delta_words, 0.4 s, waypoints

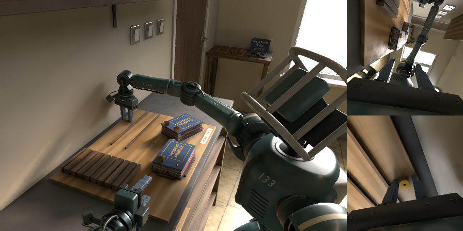R -201 599 1083, -1 100 1, -82 -1 57, 33. L -54 487 500, 34 17 93, 6 -99 16, 50. Base. Camera 625, 2 47 88, 100 -4 0

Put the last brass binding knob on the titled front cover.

R up 1 tipnear 1 ccw 1 close 15 L right 0 B500500500
